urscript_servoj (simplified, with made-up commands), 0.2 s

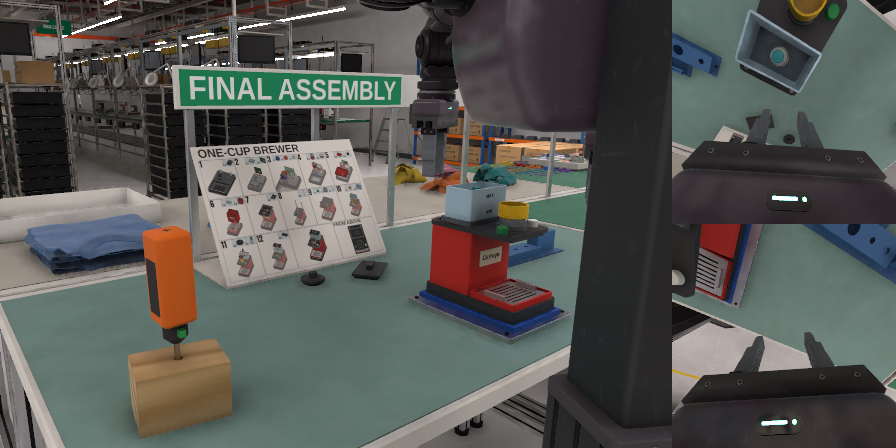R joints 116 56 -130 121 -67 3 -88, 397 -249 196, 0 0 -100, 86 -51 0, 58. L joints 114 20 -116 110 -67 16 -130, 422 51 246, 0 0 -100, -79 62 0, 38. Torso joints 840. Base. Camera -522 366 374, 96 -14 -23, -14 -99 1
right: servoj([2.0260, 0.9694, -2.2672, 2.1159, -1.1749, 0.0573, -1.5345])
right: rq_move(121)
left: servoj([1.9966, 0.3484, -2.0186, 1.9149, -1.1626, 0.2737, -2.2733])
left: rq_move(167)
set_torso([0.840])
set_base([0.000, 0.000, 0.0000])

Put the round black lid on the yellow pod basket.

right: servoj([2.0269, 0.9740, -2.2690, 2.1167, -1.1751, 0.0563, -1.5382])
left: servoj([1.9358, 0.4444, -2.1005, 1.8687, -1.1300, 0.2052, -2.2756])
